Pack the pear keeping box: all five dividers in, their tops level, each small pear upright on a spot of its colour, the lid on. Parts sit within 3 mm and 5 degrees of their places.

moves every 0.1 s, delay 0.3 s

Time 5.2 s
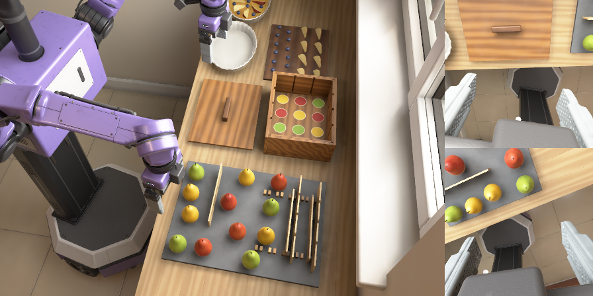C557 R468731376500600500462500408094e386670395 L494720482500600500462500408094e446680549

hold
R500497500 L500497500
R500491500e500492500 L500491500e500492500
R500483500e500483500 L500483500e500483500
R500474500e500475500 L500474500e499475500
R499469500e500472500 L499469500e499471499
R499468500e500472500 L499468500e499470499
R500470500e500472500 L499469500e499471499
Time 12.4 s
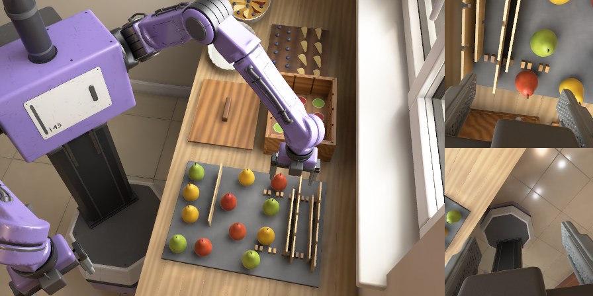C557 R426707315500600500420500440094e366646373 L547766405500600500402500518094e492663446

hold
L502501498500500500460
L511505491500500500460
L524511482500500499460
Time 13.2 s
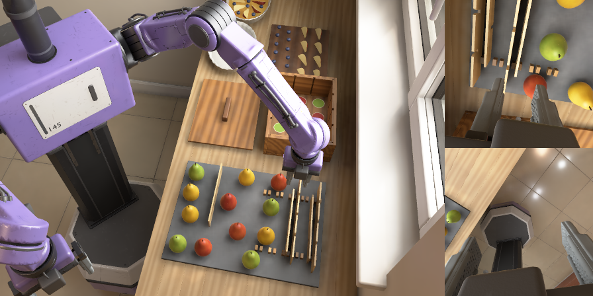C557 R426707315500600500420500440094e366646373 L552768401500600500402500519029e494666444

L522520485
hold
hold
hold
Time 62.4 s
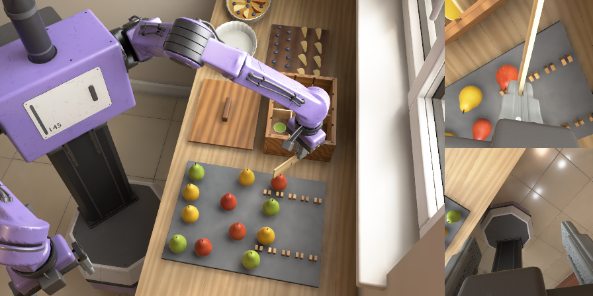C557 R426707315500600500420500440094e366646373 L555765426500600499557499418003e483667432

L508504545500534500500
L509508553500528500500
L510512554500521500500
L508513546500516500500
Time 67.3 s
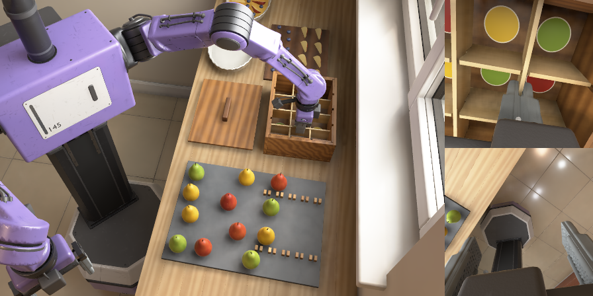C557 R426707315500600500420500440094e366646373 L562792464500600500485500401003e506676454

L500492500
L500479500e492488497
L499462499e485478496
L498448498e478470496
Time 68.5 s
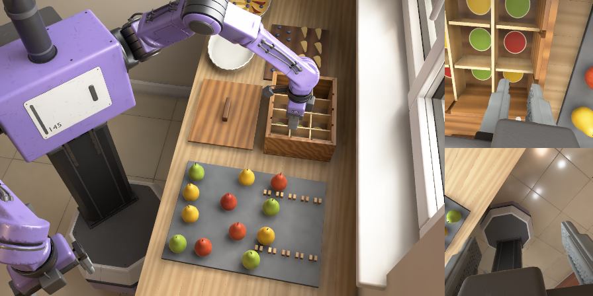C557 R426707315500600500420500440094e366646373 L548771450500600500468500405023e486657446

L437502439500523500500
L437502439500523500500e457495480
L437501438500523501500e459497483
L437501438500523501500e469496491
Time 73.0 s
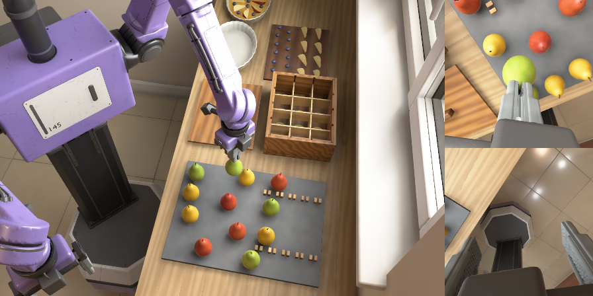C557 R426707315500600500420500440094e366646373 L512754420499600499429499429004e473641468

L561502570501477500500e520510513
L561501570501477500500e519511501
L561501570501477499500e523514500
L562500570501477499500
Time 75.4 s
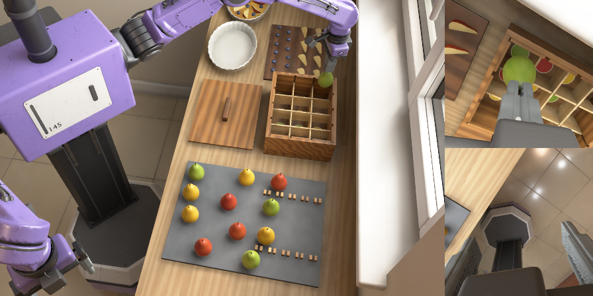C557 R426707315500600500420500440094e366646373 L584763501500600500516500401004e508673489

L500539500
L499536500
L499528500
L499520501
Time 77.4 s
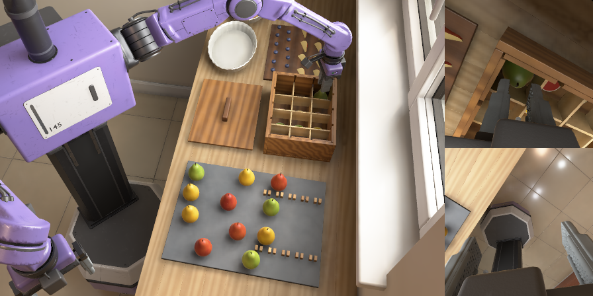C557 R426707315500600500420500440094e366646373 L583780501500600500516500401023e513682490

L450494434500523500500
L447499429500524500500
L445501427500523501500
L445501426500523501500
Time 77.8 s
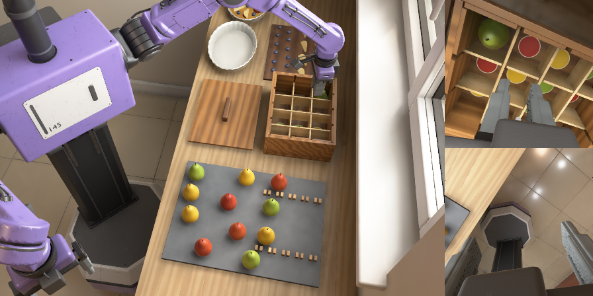C557 R426707315500600500420500440094e366646373 L571771483501600500499500400023e504665481

L444501426500522501500
L444501426500522501500e477484472
L445501426499522501500e478487472
L445501426499522501500e478490470
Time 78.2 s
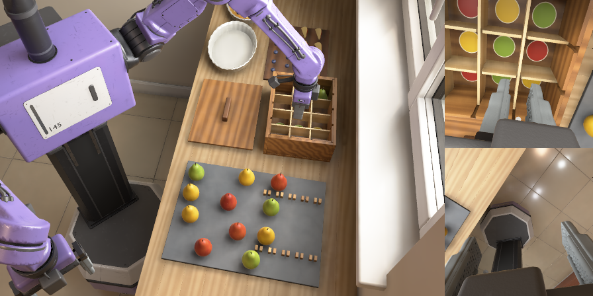C557 R426707315500600500420500440094e366646373 L555771462501600500476501403023e498657473

L445501426499522501500e478493467
L445502425500522501500e478496465
L444502425500523501500
L444502425500523500500
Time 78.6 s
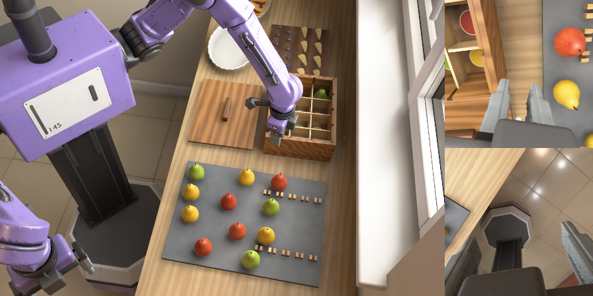C557 R426707315500600500420500440094e366646373 L538771438501600500453500412023e490652463

L444502425499523501500
L444502426499522501500
L444502425499523501500
L444502426499524501500
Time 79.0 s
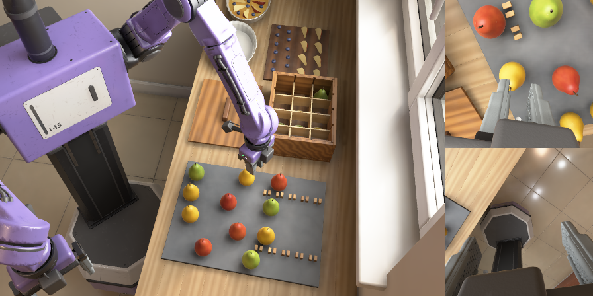C557 R426707314500600500420500440094e366646373 L518772410501600501430501429023e480652448

L446504427499523501500
L448507430499521501500
L454516439499517501500
L462525450499513501500
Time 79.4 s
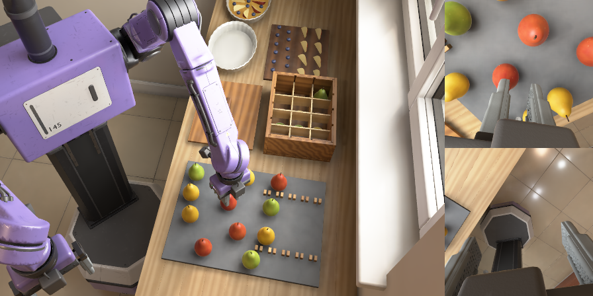C557 R426707315500600500420500440094e366646373 L500772386500600501414501450023e473656436

L475531468499508501500
L487530483
L495522493
hold
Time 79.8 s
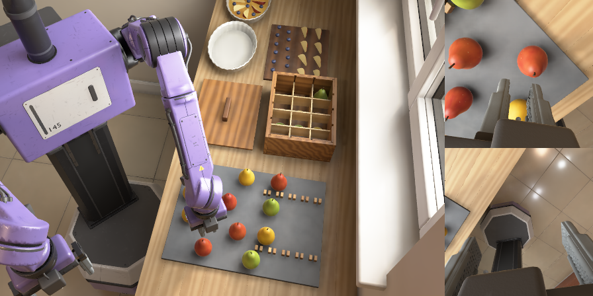C557 R426707314500600500420500440094e366646373 L488778370500600501407500464023e469662427

hold
hold
hold
L500500500500500500487
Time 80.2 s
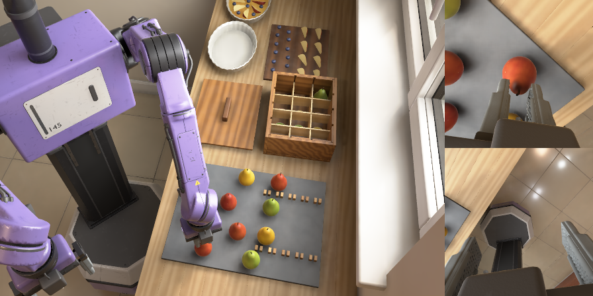C557 R426707315500600500420500440094e366646373 L486784367500600500406500466023e469669422

hold
hold
hold
hold
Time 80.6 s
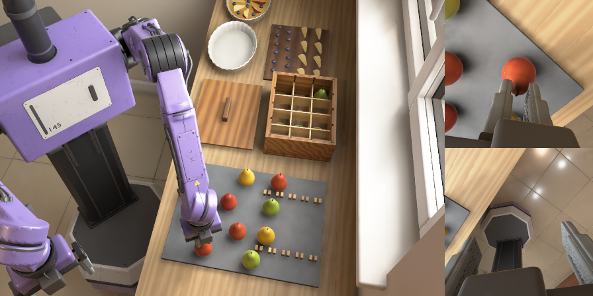C557 R426707314500600500420500440094e366646373 L486784367500600500406500466009e469669422

hold
L500500500500500500497
hold
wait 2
L500496500
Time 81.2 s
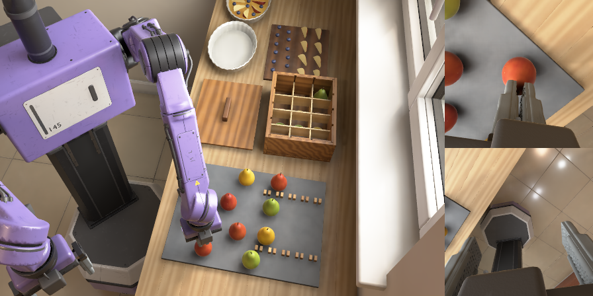C557 R426707315500600500420500440094e366646373 L486784367500600500406500466003e469669422

L500488500
L500475500
L500460500
L500446501
L500435502
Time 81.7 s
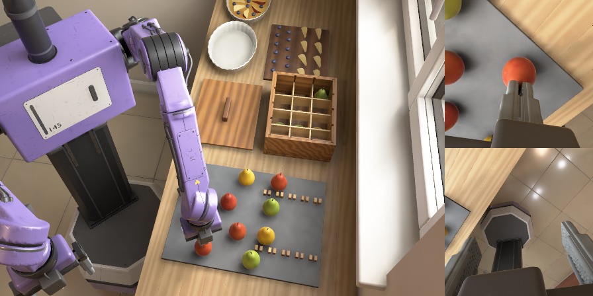C557 R426707314500600500420500440094e366646373 L486781367500600500406500466004e468667423

L506437512500497499500
L516450529500493500500
L528468548500487500500
L538484563500481500500
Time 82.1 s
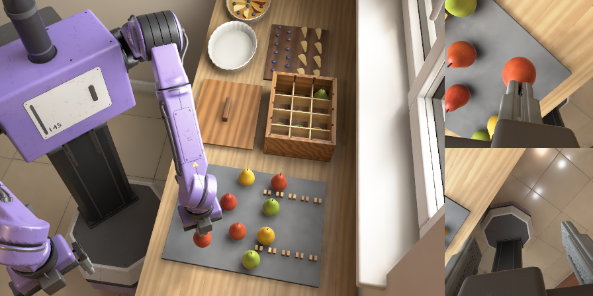C557 R426707315500600500420500440094e366646373 L486765367500600500406500466003e467659429

L544494572501478500500
L546499577501476500500
L547500578501476500500
L546501579500476500500
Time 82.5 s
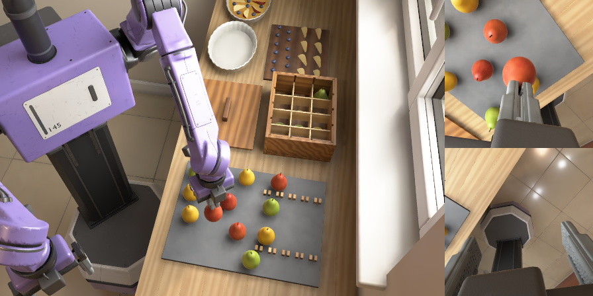C557 R426707315500600500420500440094e366646373 L497754385501600499414500449003e467647445

L546501579500477500500
L546502579501477500500
L547502579501477500500
L547502579501476500500
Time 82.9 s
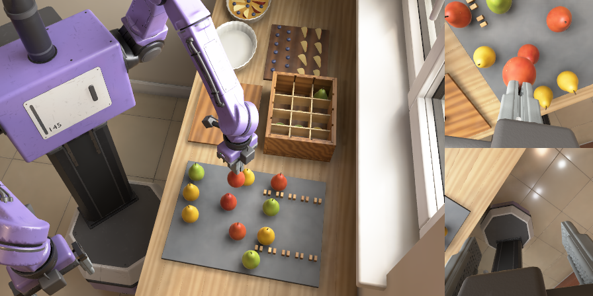C557 R426707314500600500420500440094e366646373 L513754411500600499431499428003e471643458

L547501578501476500500
L547501579501476500500
L547501579501477500500e515506514
L547501579501477500500e516508504
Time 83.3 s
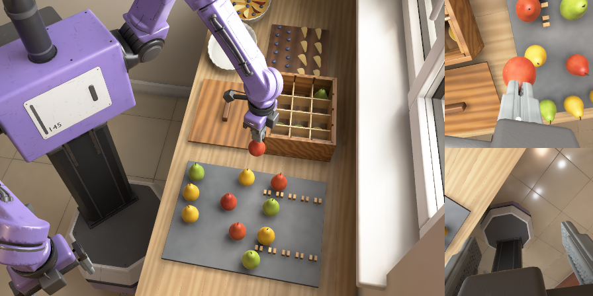C557 R426707315500600500420500440094e366646373 L528755437500600499453499412003e475642469

L547501579501477499500e519511496
L548500579501477499500e525514503
L546501577501475499500
L543502573501473499500
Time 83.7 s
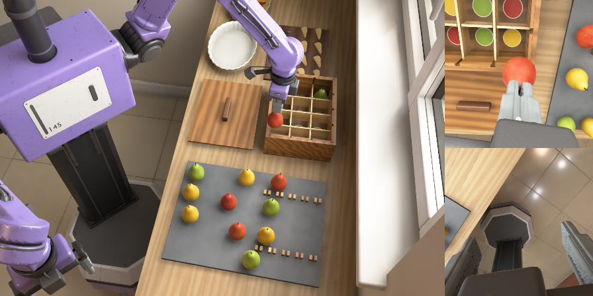C557 R426707315500600500420500440094e366646373 L543755462499600499478499403003e481645473

L540505568501475499500
L538508565501481499500
L534511556501487499500
L526512545502491500500
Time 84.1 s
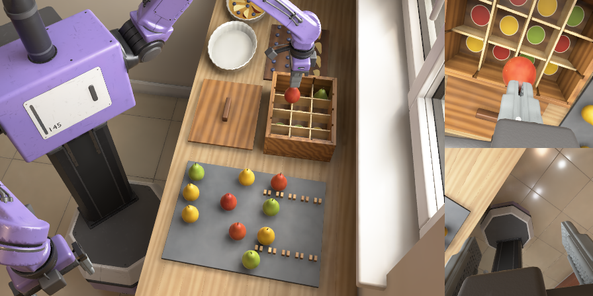C557 R426707315500600500420500440094e366646373 L557756486500600499506499400003e491651478

L518510530
L509505517501497499500
hold
hold
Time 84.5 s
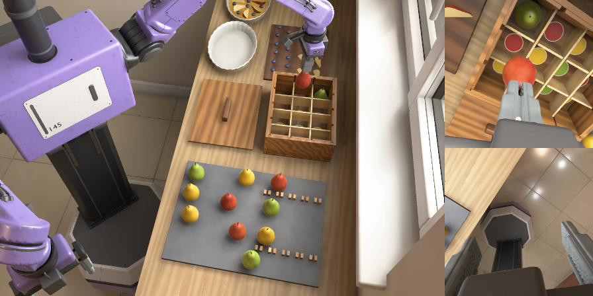C557 R426707315500600500420500440094e366646373 L567760502499600499519500402003e499659485

L500499500
hold
L501501500
L501507500
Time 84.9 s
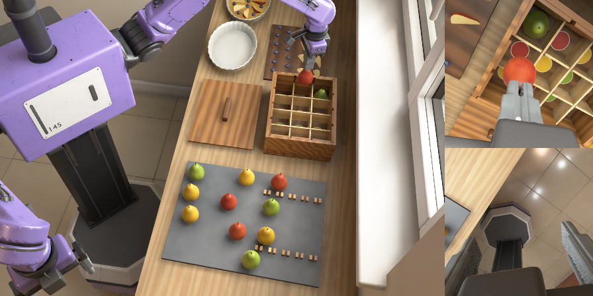C557 R426707315500600500420500440094e366646373 L567760504500600500520499402003e499659485

L501515500
L500524500
L500531501
L500537501
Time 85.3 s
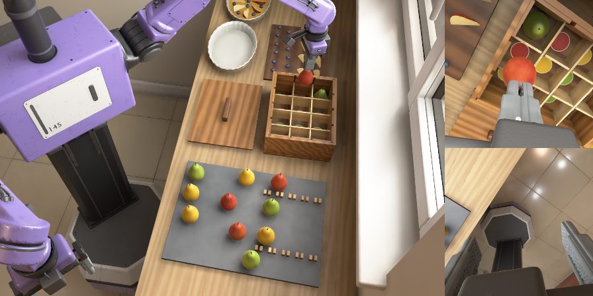C557 R426707315500600500420500440094e366646373 L568762504500600500520500402003e500660486

L500539500
L500538500
L499534500
L500527500
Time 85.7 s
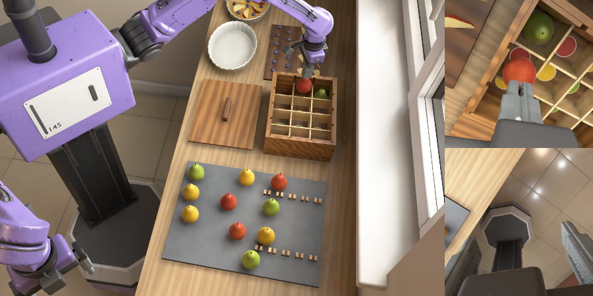C557 R426707315500600500420500440094e366646373 L568773504500600500520500402003e505666487

L499520500500500500500
hold
L500505500
hold
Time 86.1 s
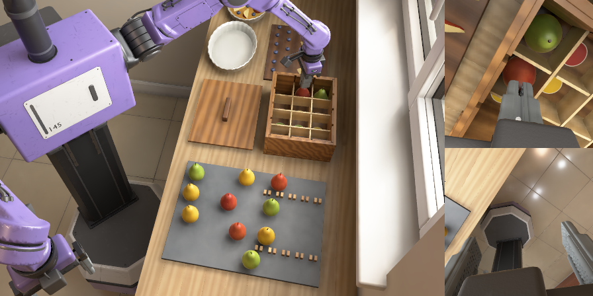C557 R426707315500600500420500440094e366646373 L568784504500600500520500402003e508672488

hold
hold
hold
L499501500500500500520
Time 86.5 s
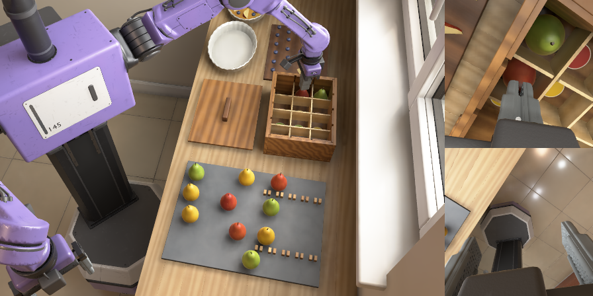C557 R426707315500600500420500440094e366646373 L568785504500600500520500402003e509673488

hold
hold
hold
L500492500
L500478500
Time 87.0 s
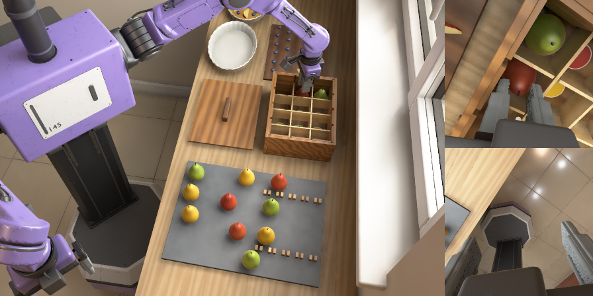C557 R426707315500600500420500440094e366646373 L568785504500600500520500402023e509673488

L497467492500501500500
L490462479500503500500
L481468461500509501500
L472479444500517501500
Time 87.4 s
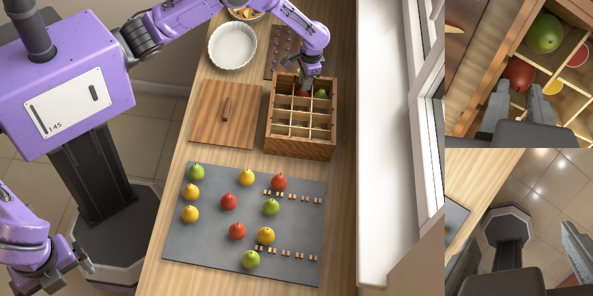C557 R426707315500600500420500440094e366646373 L568780503500600500519500402023e507669487

L466490431500523501500
L462497424500526500500
L459500421500526500500
L457502421500526500500
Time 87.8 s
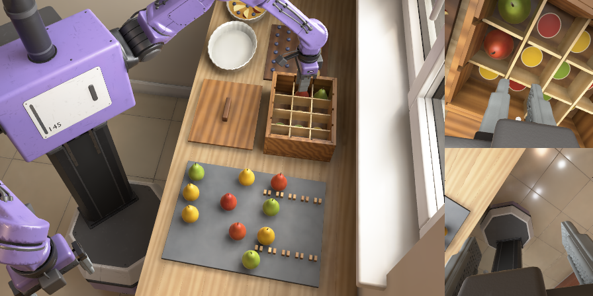C557 R426707315500600500420500440094e366646373 L560771487500600500504500400023e500659479

L455502422500526501500
L454502423500527501500
L452502424500527501500
L450502425499527501500
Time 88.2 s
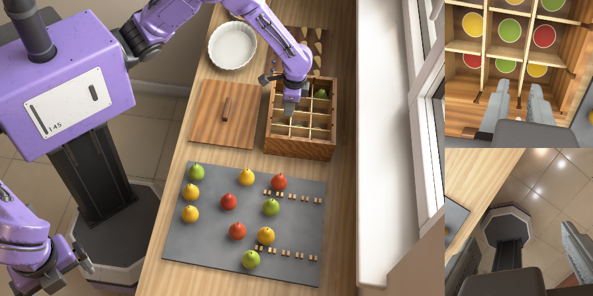C557 R426707315500600500420500440094e366646373 L547772461501600500474501403023e492653468

L447501428499526500500
L444501430499524500500
L439501434499523500500
L435501437500523501500
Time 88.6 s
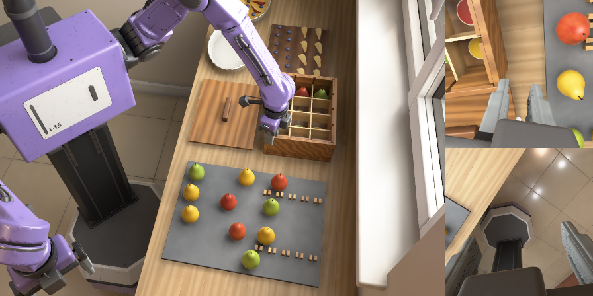C557 R426707315500600500420500440094e366646373 L533772439500600501449501414023e486651459

L431501442500524501500
L427500446500525501500
L426502450499525501500
L426504452499525501500
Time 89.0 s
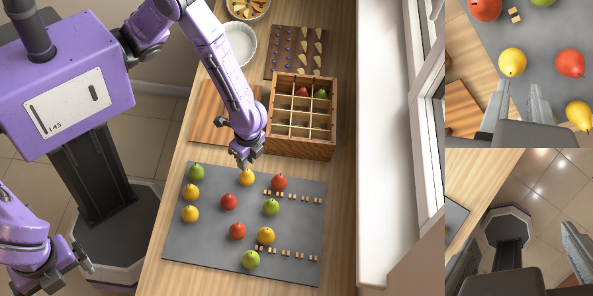C557 R426707315500600500420500440094e366646373 L510772415501600501426501433023e474649447

L432511456499522501500
L442520463499518501500
L459528473499512501500
L476531484
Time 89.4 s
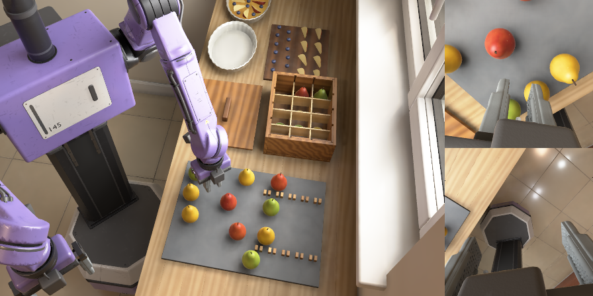C557 R426707315500600500420500440094e366646373 L487774399501600501410501457023e462649439

L489525492499503501500
L497515497
hold
hold
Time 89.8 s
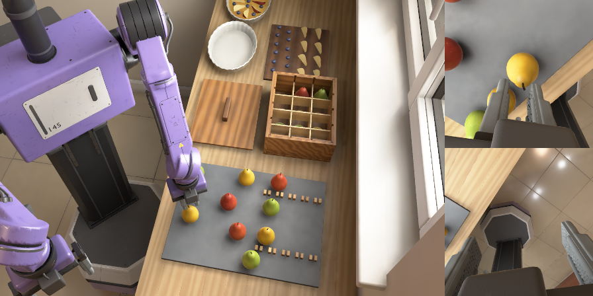C557 R426707314500600500420500440094e366646373 L476782393501600501406501466023e459654432

hold
hold
L500500500500500500486
hold
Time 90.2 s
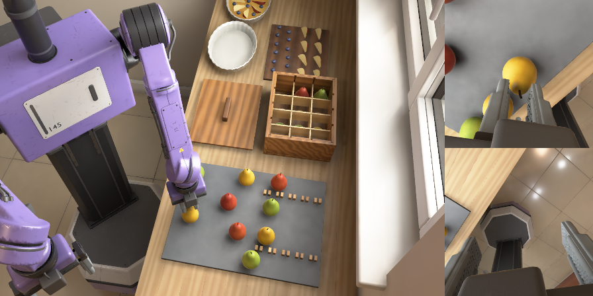C557 R426707315500600500420500440094e366646373 L476784392500600500406500467023e461656430

L500500500
hold
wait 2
L500500500500500500497
hold
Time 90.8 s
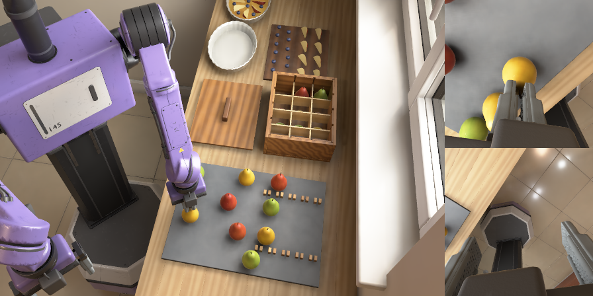C557 R426707315500600500420500440094e366646373 L476785392500600500406500467009e461656430

hold
hold
L500496500
L500488500
L500475500
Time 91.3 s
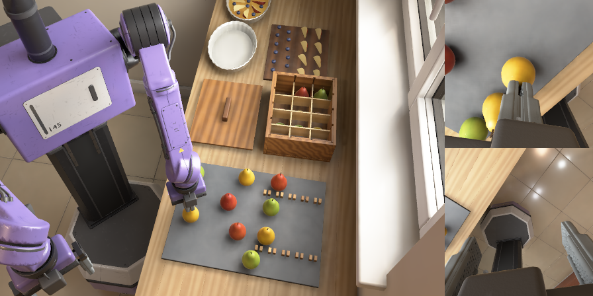C557 R426707315500600500420500440094e366646373 L476785392500600500406500467003e461656430

L500459500
L500445501
L501435501
L512438507500496500500
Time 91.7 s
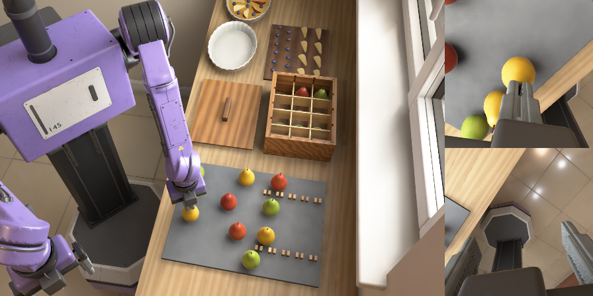C557 R426707314500600500420500440094e366646373 L476780392500600500406500467003e459652434

L530451517501490500500
L550469528501484501500
L566485537500479501500
L574495543500476500500
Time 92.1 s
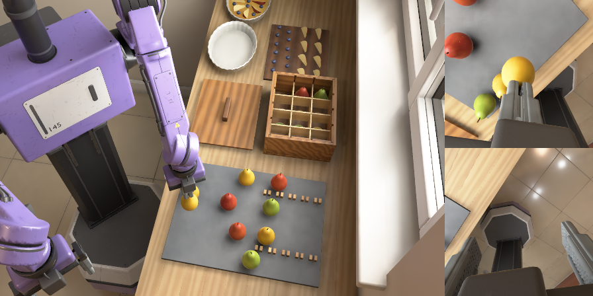C557 R426707315500600500420500440094e366646373 L477762392500600500406500466003e456644444

L577500547500474500500
L575501551501473499500
L573502555501473499500
L570502559501473499500e526506512
